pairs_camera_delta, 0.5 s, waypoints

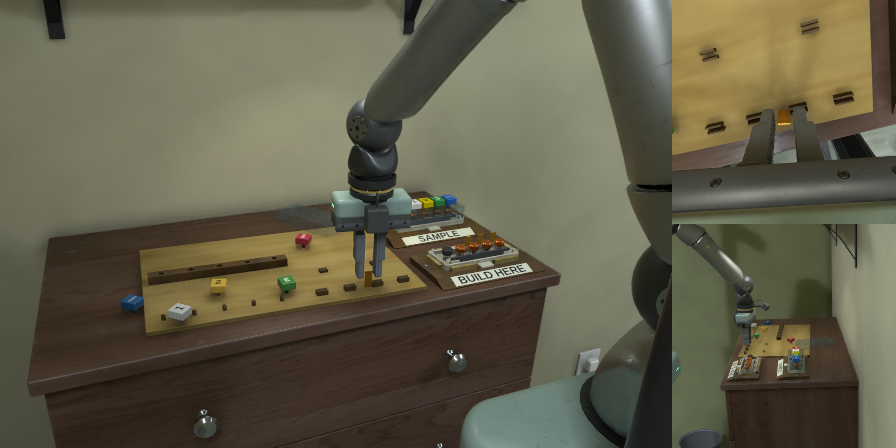R 50 68 869, -1 92 38, 98 -6 17, 16. Base. Camera 433, 2 -92 -38

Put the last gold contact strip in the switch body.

position x=+1 y=-8 z=-3 grip=-7
